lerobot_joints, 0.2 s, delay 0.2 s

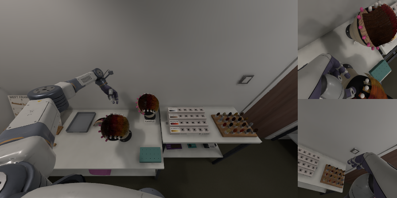R joints 150 71 -104 93 98 -98 22, 456 -427 774, 0 0 -100, 100 0 0, 96, tips 15 -12 123, 21 106 124, 4 106 125, -13 107 122, -28 104 102. L joints 76 47 -88 43 119 -89 7, 561 372 339, -69 -50 -53, -67 16 72, 11, tips 15 -28 124, 15 -65 125, 6 -44 75, -10 -41 66, -22 -39 60. Torso joints 890. Base. Head 13 44. Camera 130 19 855, 70 17 -70, 23 -97 0
{"right_j1.pos": 150.0, "right_j2.pos": 70.9, "right_j3.pos": -103.5, "right_j4.pos": 92.8, "right_j5.pos": 97.9, "right_j6.pos": -97.9, "right_j7.pos": 21.6, "right_grip.pos": 100, "right_thumb_x.pos": 14.9, "right_thumb_y.pos": -12.0, "right_thumb_z.pos": 123.1, "right_index_x.pos": 21.1, "right_index_y.pos": 105.6, "right_index_z.pos": 124.2, "right_middle_x.pos": 3.9, "right_middle_y.pos": 106.3, "right_middle_z.pos": 125.3, "right_ring_x.pos": -12.5, "right_ring_y.pos": 106.7, "right_ring_z.pos": 121.6, "right_little_x.pos": -28.1, "right_little_y.pos": 104.3, "right_little_z.pos": 102.2, "left_j1.pos": 76.1, "left_j2.pos": 46.8, "left_j3.pos": -88.2, "left_j4.pos": 43.3, "left_j5.pos": 118.5, "left_j6.pos": -89.0, "left_j7.pos": 6.8, "left_grip.pos": 12, "left_thumb_x.pos": 14.7, "left_thumb_y.pos": -27.9, "left_thumb_z.pos": 124.5, "left_index_x.pos": 15.4, "left_index_y.pos": -65.1, "left_index_z.pos": 125.5, "left_middle_x.pos": 6.2, "left_middle_y.pos": -43.7, "left_middle_z.pos": 74.9, "left_ring_x.pos": -9.9, "left_ring_y.pos": -40.7, "left_ring_z.pos": 65.9, "left_little_x.pos": -21.5, "left_little_y.pos": -39.3, "left_little_z.pos": 59.9, "t1.pos": 890.1, "forward.pos": 0.0, "left.pos": 0.0, "turn_left.pos": 0.0, "pan.pos": 13.4, "tilt.pos": 44.1}

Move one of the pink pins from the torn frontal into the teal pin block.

{"right_j1.pos": 150.0, "right_j2.pos": 71.0, "right_j3.pos": -103.5, "right_j4.pos": 92.9, "right_j5.pos": 97.9, "right_j6.pos": -97.9, "right_j7.pos": 21.5, "right_grip.pos": 100, "right_thumb_x.pos": 14.9, "right_thumb_y.pos": -12.0, "right_thumb_z.pos": 123.1, "right_index_x.pos": 21.1, "right_index_y.pos": 105.6, "right_index_z.pos": 124.3, "right_middle_x.pos": 3.9, "right_middle_y.pos": 106.3, "right_middle_z.pos": 125.3, "right_ring_x.pos": -12.6, "right_ring_y.pos": 106.7, "right_ring_z.pos": 121.6, "right_little_x.pos": -28.2, "right_little_y.pos": 104.3, "right_little_z.pos": 102.2, "left_j1.pos": 70.2, "left_j2.pos": 50.2, "left_j3.pos": -87.3, "left_j4.pos": 43.7, "left_j5.pos": 118.7, "left_j6.pos": -86.0, "left_j7.pos": 1.5, "left_grip.pos": 12, "left_thumb_x.pos": 14.8, "left_thumb_y.pos": -28.5, "left_thumb_z.pos": 124.6, "left_index_x.pos": 15.3, "left_index_y.pos": -65.6, "left_index_z.pos": 125.5, "left_middle_x.pos": 6.2, "left_middle_y.pos": -43.6, "left_middle_z.pos": 74.9, "left_ring_x.pos": -10.0, "left_ring_y.pos": -39.9, "left_ring_z.pos": 65.8, "left_little_x.pos": -21.3, "left_little_y.pos": -39.2, "left_little_z.pos": 60.0, "t1.pos": 890.5, "forward.pos": 0.0, "left.pos": 0.0, "turn_left.pos": 0.0, "pan.pos": 13.4, "tilt.pos": 44.1}
